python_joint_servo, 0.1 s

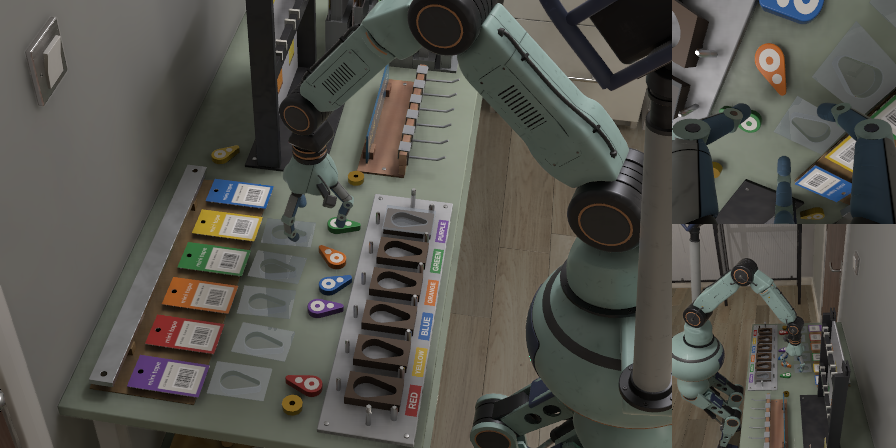R joints 16 33 102 4 37 -22, 462 -138 850, -1 0 -100, 100 6 -1, 85, tips 0 -50 147, 44 25 147, -44 26 147. Torso joints 255. Base. Camera 163 1198 2121, 14 -72 -68, -98 -18 0
arm.servo_j([0.275, 0.570, 1.779, 0.061, 0.650, -0.377])
arm.gripper.move(0.085)
arm.move_thumb(0.000, -0.050, 0.147)
arm.move_index(0.044, 0.025, 0.147)
arm.move_middle(-0.044, 0.026, 0.147)
torso.move(0.255)
base.move(0.000, 0.000, 0.000)

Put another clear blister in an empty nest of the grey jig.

arm.servo_j([0.257, 0.607, 1.726, 0.064, 0.654, -0.355])
